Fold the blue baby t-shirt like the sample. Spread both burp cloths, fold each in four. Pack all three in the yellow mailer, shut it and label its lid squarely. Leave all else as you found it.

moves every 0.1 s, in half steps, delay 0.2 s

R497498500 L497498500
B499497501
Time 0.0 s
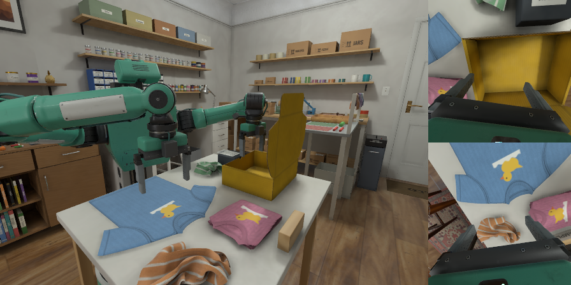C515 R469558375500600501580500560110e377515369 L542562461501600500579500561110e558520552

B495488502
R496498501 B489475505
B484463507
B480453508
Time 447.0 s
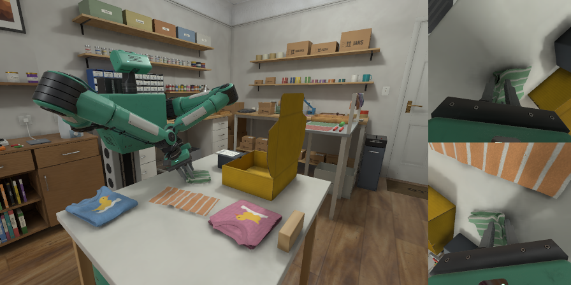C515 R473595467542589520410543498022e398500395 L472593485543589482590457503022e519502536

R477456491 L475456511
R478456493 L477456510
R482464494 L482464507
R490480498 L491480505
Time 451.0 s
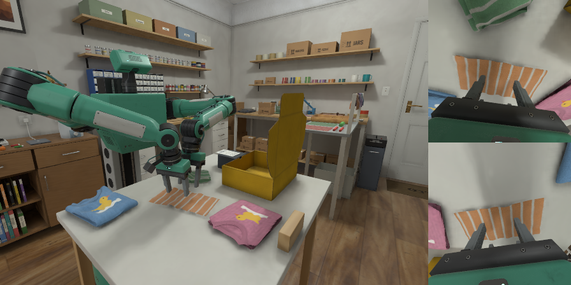C515 R468587418507598517408500540062e380498389 L476586434492598483592500460062e517517528

hold
R500514503 L500514503
R500530503501500502500 L500530503
R500544503 L501542502e496522490
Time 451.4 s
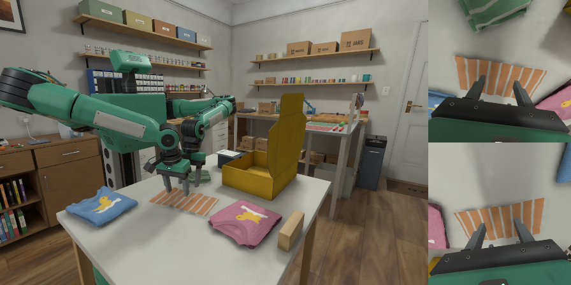C515 R468587418508598517408500540062e380498389 L477586434492598483592500460062e518517528

R501546502 L500544500e498520494
R500540503 L498538501
R497528503 L500528503
R498512501498500501500 L501510502
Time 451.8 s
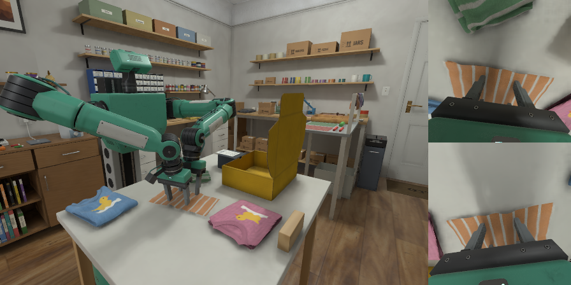C515 R468597418507598518408499540062e383502388 L477595434492598483592500460062e517520527

hold
hold
L500508503
hold
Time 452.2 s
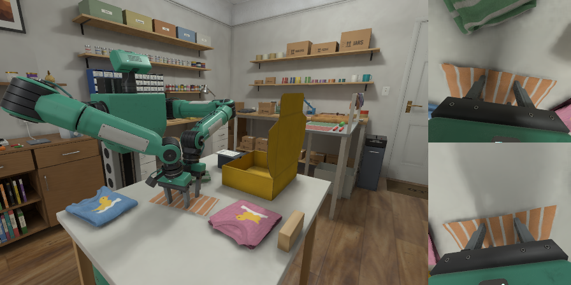C515 R468599418506598517408499540062e384504388 L477597434493598482592499460062e517522527

hold
R498504501501502502492 L500508503501500502493
hold
R498506501500500500500
hold
R498504501501500502494 L500508503501500502493
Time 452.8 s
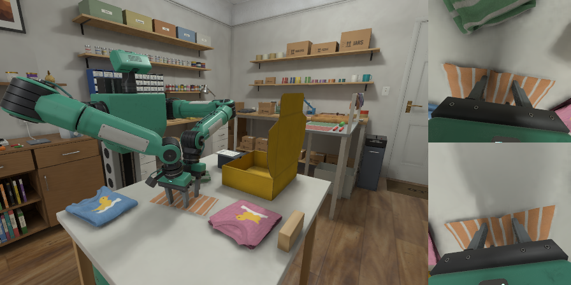C515 R468599418506598517409499541054e384504388 L477597434493598482592499460055e517522527

hold
hold
hold
R498506501500500500493 L498508504501500502493
hold
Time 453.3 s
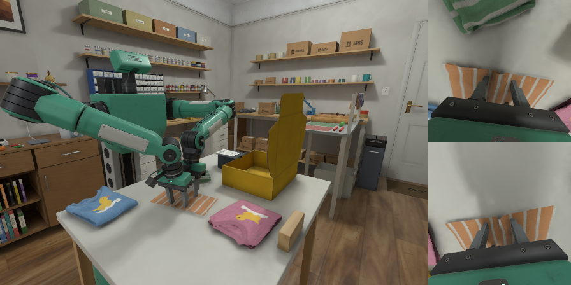C515 R468599418507598518409499541048e384504388 L477597434493598482592499460048e517522526

hold
hold
R498506501500500503493 L498508504501500502493
hold
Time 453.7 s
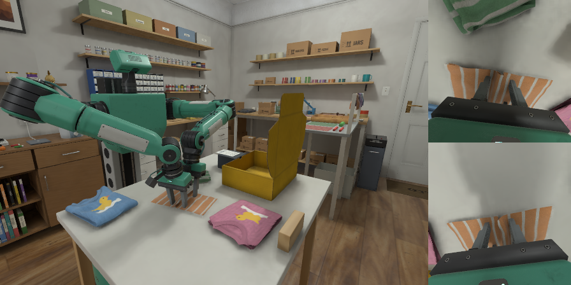C515 R469599418507598517409499541042e383504388 L477597434493598482592499460042e517522526

R497506503500500500500
hold
hold
hold
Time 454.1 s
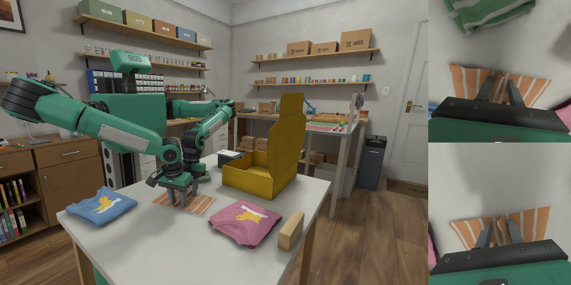C515 R469599418507598517409499540035e384504388 L477597434493598482592499460035e517522526

R498504501501500502494 L498508504501500502494
hold
hold
hold
R497506503500500500494 L500508503501500502493
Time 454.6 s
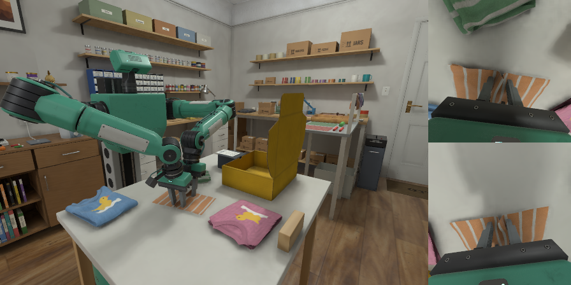C515 R469599418507598518409499540029e384504388 L477597434493598482592499460030e517522527

hold
hold
hold
R498506501500500503494 L498508504501500502494
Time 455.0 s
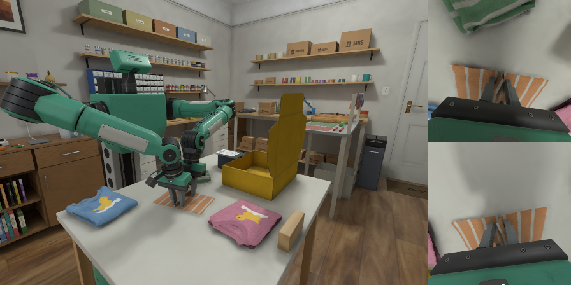C515 R469599418507598517409499540023e383504388 L477597434493598483592499460023e517522526

hold
hold
hold
R498504501500500500494 L497508503501500502493
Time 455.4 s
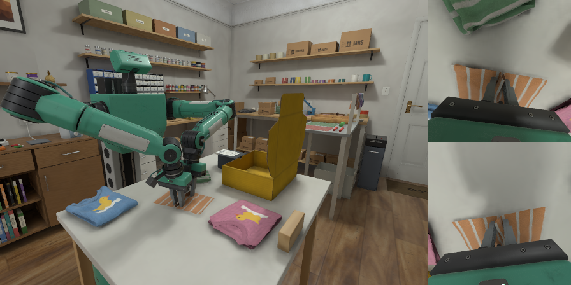C515 R469599418506598517409499540017e384504389 L477597434493598483592500460017e517522526

hold
hold
hold
R497506503500500500496 L498508504498500501496
hold
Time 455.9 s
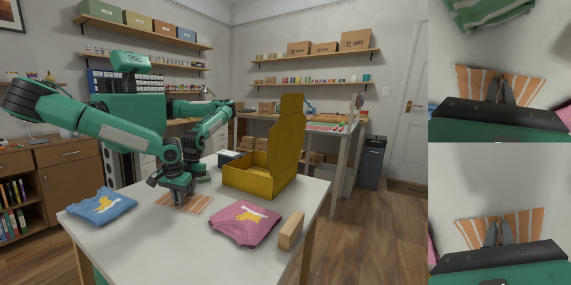C515 R469599418506598517408499540012e384504388 L477597434493598483592500460011e517522526

L498508504501500502500
hold
R497504500501500502495
hold
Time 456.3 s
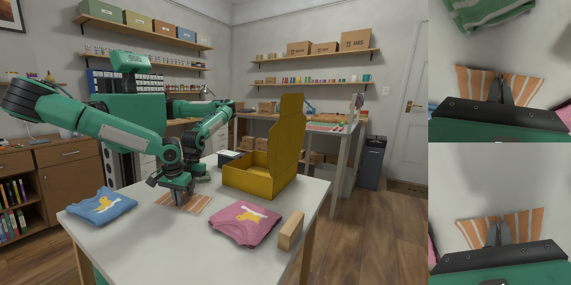C515 R469599418507598517408499540007e384504388 L477597434493598482592500460006e517522527

hold
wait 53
R500492500 L497496503
R500480500 L497484503
R501466502499500498500 L497468503500500500495
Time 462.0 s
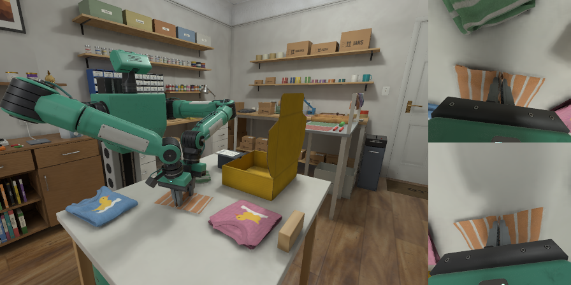C515 R468599418506598518408499540003e384504388 L477597434493598482592500460006e517522527

R500456503 L498456504
R500454503e493476504 L497454505
R501454502499500498500 L498456504
R503456500 L501456502499498498500e497474500
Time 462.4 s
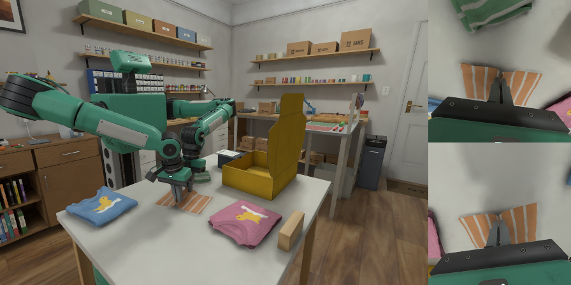C515 R469593418507598517408499540003e382501389 L476591434493598483592500460003e517520527

R503456500499498496500 L501458502499496496500e496472498
R504458502499496496500 L501458502499496496500e496476498
R507456499499496496500 L504458499499498496500e496478498
R509460498497496497500 L509460498497498497500e497476503
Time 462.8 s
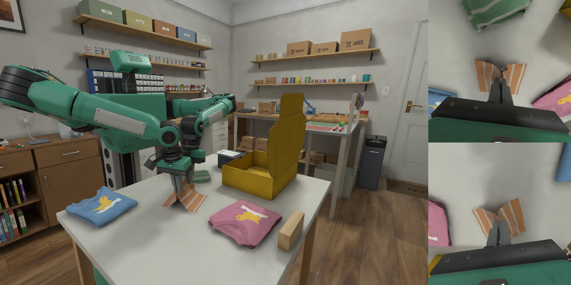C515 R469584418508598517408501540003e380496389 L477582434494598482592498461003e517514528

R513464497498496494500 L511464498497496497500e498480504
R526468496496494493500 L521468497496494493500
R540472494496492490500 L536470495496492490500
R554474492496492490500 L550476494497490487500
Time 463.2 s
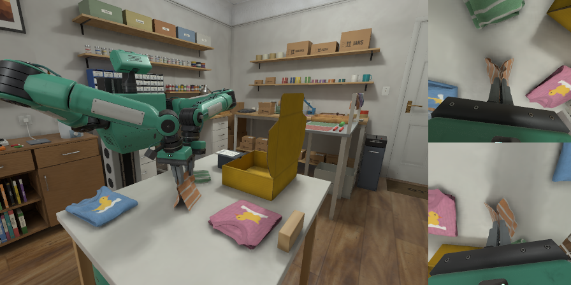C515 R471576417511598516407505537003e378493390 L478574433497598481593496463003e517508529

R564476492496492490500 L559478491497490487500
R562480492495492488500 L554480492495490488500
R549486495495492488500 L544486496496492490500
R526490499498494491500 L524492500
